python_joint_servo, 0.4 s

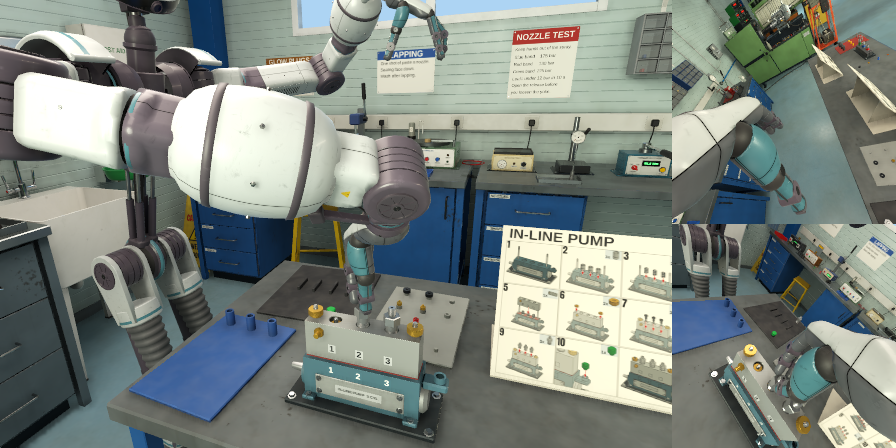R joints 98 46 -104 76 131 -77 -95, 687 -249 211, 0 -1 -100, -45 89 -1, 10, tips 20 42 154, 33 73 155, 9 71 153. L joints 105 61 -59 106 71 -105 52, 636 371 630, -1 0 -100, -96 -27 1, 119, tips 21 14 152, 30 -130 154, 6 -130 154. Torso joints 559. Base. Camera 873 -817 540, -36 88 -32, 93 37 -3
right.servo_j([1.714, 0.795, -1.809, 1.334, 2.279, -1.339, -1.666])
right.gripper.move(0.010)
right.move_thumb(0.020, 0.042, 0.154)
right.move_index(0.033, 0.073, 0.155)
right.move_middle(0.009, 0.071, 0.153)
left.servo_j([1.836, 1.067, -1.023, 1.853, 1.235, -1.827, 0.900])
left.gripper.move(0.119)
left.move_thumb(0.021, 0.014, 0.152)
left.move_index(0.030, -0.130, 0.154)
left.move_middle(0.006, -0.130, 0.154)
torso.move(0.559)
base.move(0.000, 0.000, 0.000)

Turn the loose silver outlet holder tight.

right.servo_j([1.801, 0.972, -1.924, 1.611, 2.120, -0.800, -0.929])
right.gripper.move(0.008)
right.move_thumb(0.022, 0.045, 0.153)
right.move_index(0.033, 0.073, 0.154)
right.move_middle(0.009, 0.073, 0.156)
left.servo_j([1.845, 1.064, -1.019, 1.851, 1.234, -1.832, 0.899])
torso.move(0.557)
base.move(0.000, 0.000, -0.001)
